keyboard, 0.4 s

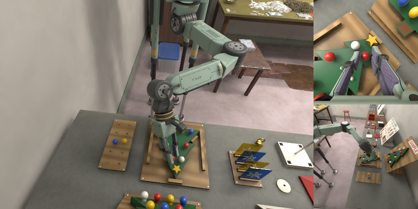R 77 567 263, 22 83 -51, -76 -18 -63, 28. Camera 1392, 3 74 67, 100 -4 0

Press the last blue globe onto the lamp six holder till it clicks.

> a60 r26 w20 i2 q1 j2
